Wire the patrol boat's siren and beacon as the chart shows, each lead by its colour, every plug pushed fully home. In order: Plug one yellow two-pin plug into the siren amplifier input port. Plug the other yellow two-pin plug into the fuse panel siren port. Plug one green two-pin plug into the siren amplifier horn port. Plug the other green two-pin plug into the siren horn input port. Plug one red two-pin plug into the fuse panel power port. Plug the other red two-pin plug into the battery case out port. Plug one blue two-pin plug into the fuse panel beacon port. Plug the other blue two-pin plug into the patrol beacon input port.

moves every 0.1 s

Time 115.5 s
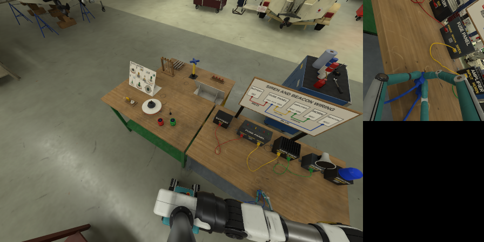C557 R653767260508547588591461512007t500488699i506503697m492508699e647643215

R502463549505509527500
R503467557506511531500
R503474562506512534500
R503481564506513535500
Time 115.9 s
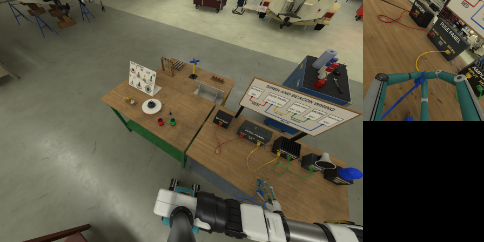C557 R654757278504544590600494499007t500488699i506503697m492508699e645633217

R504487566506513535500
R503491567506513535500
R504494568506513535500
R504497569506513535500
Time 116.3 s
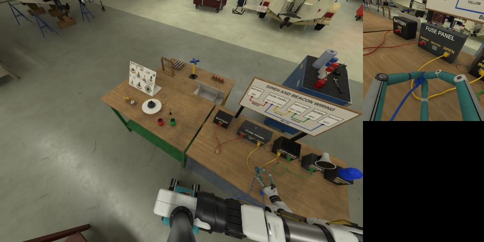C557 R655754299501538592593533486007t500488699i506503697m492508699e646634216

R505500570506513535500
R505503572506513535500t500516494i484491493m520485491
R507506574506513535500t500518493i482490491m522484489
R508510575506513535500t500520493i479489490m524482488
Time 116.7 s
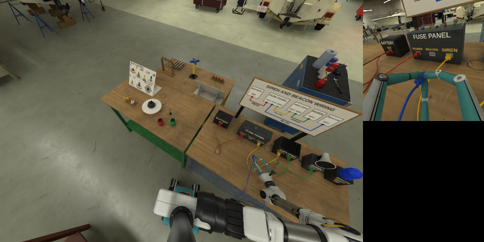C557 R657756323500532595571567478007t500489698i506503697m492508699e647646215

R510513577506513534500
R511517578506513533500
R512519572504511527500
R512520564503509521500
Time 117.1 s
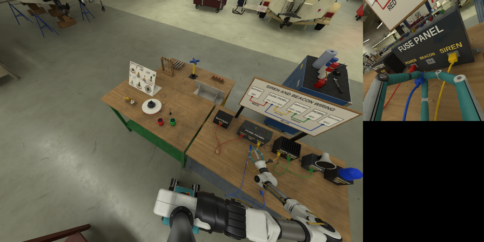C558 R661761347502526597540588475006t500489698i505503697m492508699e646670216

R511517549502506513500
R508514535
R505508520
Rt500513495i487493494m517486492
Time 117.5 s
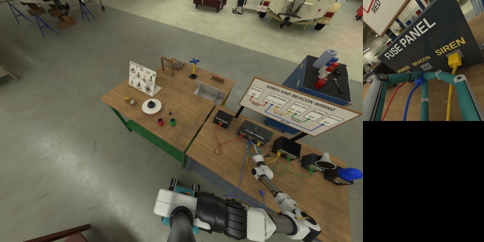C558 R665766358503525597532592475006t500489698i505503697m492508699e643685222

hold
Rt500515495i486492494m518486491
Rt500514495i487493494m517486492
hold
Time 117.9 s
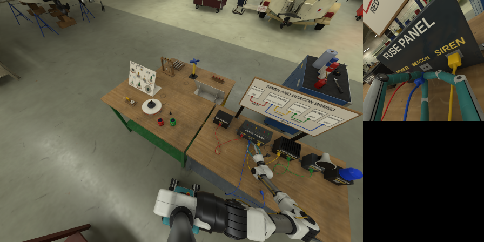C558 R665766359504525597531592475007t500489698i506503697m492508699e643686222

hold
hold
hold
hold
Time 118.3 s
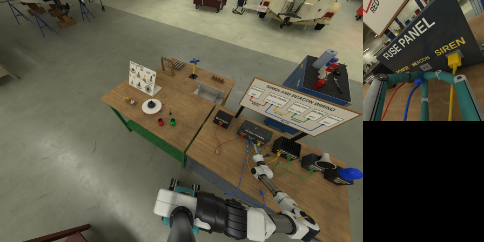C558 R665766359504525597532592475007t500489698i506503697m492508699e643686222

hold
hold
hold
hold
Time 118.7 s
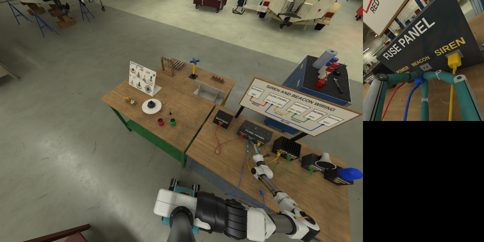C558 R665766359504525597532591475007t500489698i506503697m492508699e643686222

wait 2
R499498501500501500500
R499498501500502500500
R499498502500504500500
R500498502500504500500
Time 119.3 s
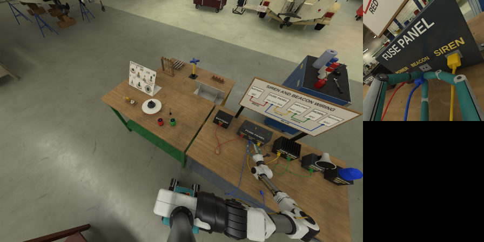C558 R665766359506525597531591474007t500489698i506503697m492508699e643686222

R500497503500504500500
R500498503500504500500t500515495i486492494m518485491
R500497504t500517494i483490492m521484490
R501498506t500519493i481489491m523483488
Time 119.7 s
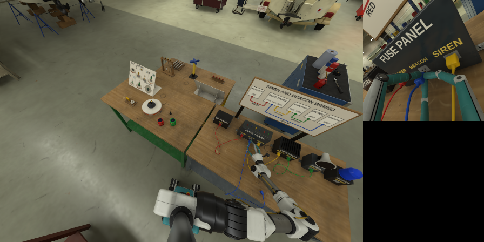C558 R666766360510525596530592473007t500489698i505503697m492508699e643687222

R500499507t500520493i480488490m525482488
R500500508
R500501508
R500501507
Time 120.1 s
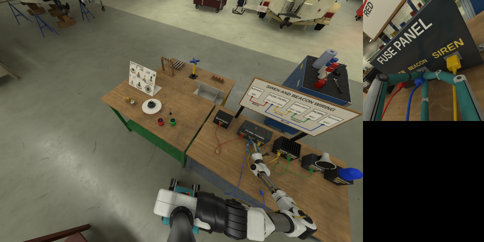C558 R667767362511525596530592473006t500489699i505503697m493509699e642688224

R501501506
R501500506
R502500508
R502499508
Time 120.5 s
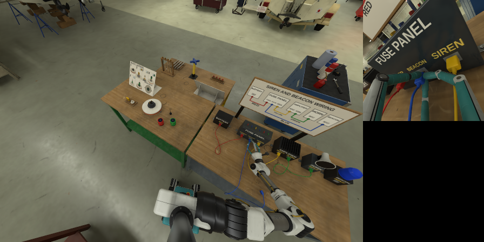C557 R668767364511525596530591473006t500489698i505502697m493509699e642690225

hold
R500499506
hold
hold
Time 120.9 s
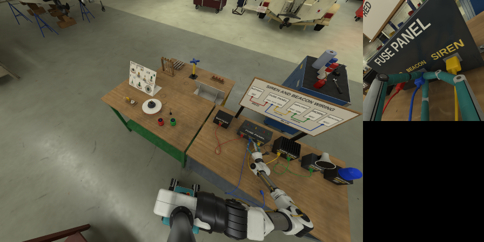C557 R669767364511525596530591473006t500489698i505502697m493509699e642690226

hold
hold
R499499507500505500500t500523490i476487487m528479484
R497498508499510500500t500528488i470483483m534475479
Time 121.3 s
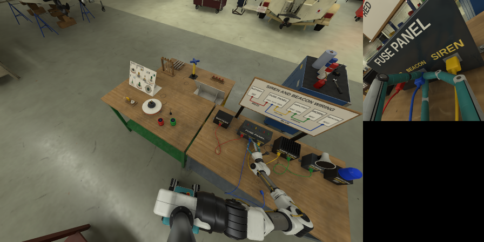C557 R669767365512525596529591472005t500489698i505502697m493509699e642691226

R496498509499512501500t500528488
R495498510498510501500
R497498511i470482483
R499498513
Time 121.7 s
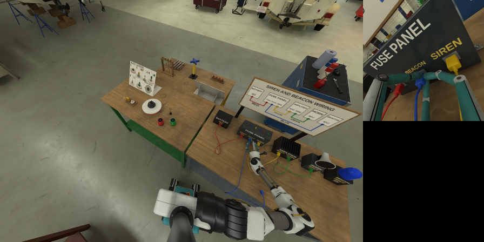C557 R669767365523527594525591468005t500491697i504503697m495511699e643689227

R500498515500501500500
R501498516
R500498515
hold
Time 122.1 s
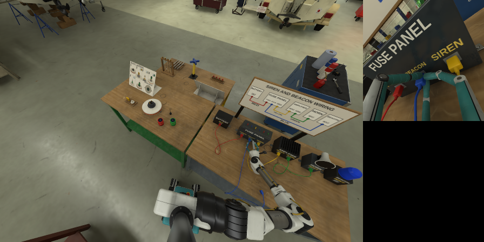C557 R669767367524527593525591467005t500491697i504504696m495511699e642689229

hold
hold
hold
R499498509t500523490i473483485m531476481
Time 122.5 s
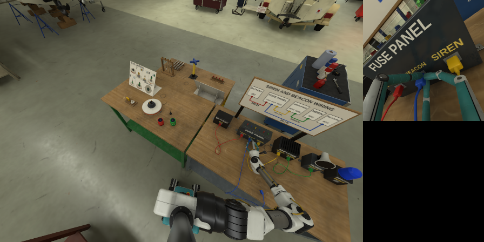C557 R669767367524527593525591467005t500492697i504504696m495511699e642689229

R498498505t500511496i487491493m516484490
R498498501t500495501i505502501m497496498
R497497495t500488503i513506503m489501500
R494495485t500488503i514507504m487500501
